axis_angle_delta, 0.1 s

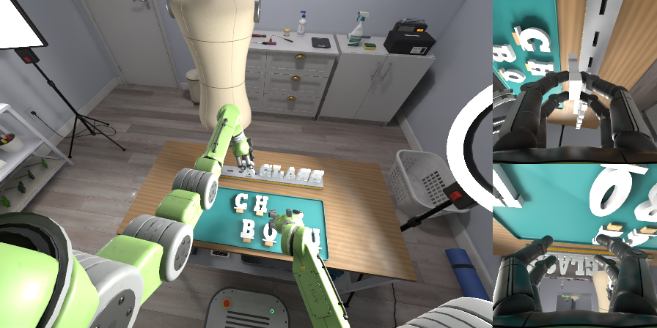R 433 -96 98, 61 2 -79, -10 99 -6, 65, tips 18 -40 147, 18 41 147, -18 40 146, -18 -40 147. L 635 74 148, -7 -30 -95, 100 3 -9, 9, tips 18 11 145, 18 -14 145, -18 -14 145, -18 11 145. Base. Camera 107 10 838, 60 8 -79, 14 -99 0

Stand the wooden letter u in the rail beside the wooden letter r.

right position: -1.7 -5.4 -1.6; rotation: -0.01 0.99 -0.15 13.6; gripper: 6.5; thumb: 0.0 0.0 0.0; index: 0.0 0.0 0.0; middle: 0.0 0.0 0.0; ring: 0.0 0.0 0.0
left position: 2.0 -0.9 -1.1; rotation: 0.29 -0.96 -0.08 6.3; gripper: 0.0; thumb: 0.0 -3.0 -2.0; index: 0.0 4.3 -3.1; middle: 0.0 4.3 -3.0; ring: 0.0 -4.3 -3.2
base: 0.0 0.0 0.0
